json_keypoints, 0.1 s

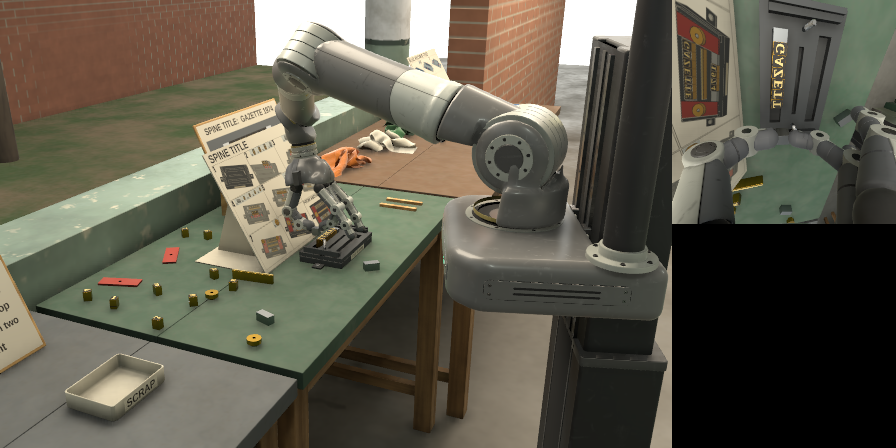R 437 -487 873, -17 11 -98, -94 27 19, 11, tips 0 -19 157, 30 96 176, 0 15 160, -30 98 175. Base. Camera 214 1041 1462, 11 -93 -35, -99 -12 0
{"arm": {"points": [457.8, -499.2, 990.9, 452.0, -490.8, 870.3, 422.5, -482.3, 876.4], "thumb": [0.0, -19.2, 157.4], "index": [30.3, 95.6, 175.7], "middle": [0.0, 15.4, 159.7], "ring": [-30.3, 97.9, 175.4]}, "base": [0.0, 0.0, 0.000]}

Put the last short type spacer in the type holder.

{"arm": {"points": [457.8, -506.4, 980.9, 447.6, -497.2, 861.3, 428.9, -491.4, 865.0], "thumb": [0.0, -13.6, 154.9], "index": [30.3, 95.2, 175.9], "middle": [0.0, 6.0, 155.3], "ring": [-30.3, 97.5, 175.6]}}
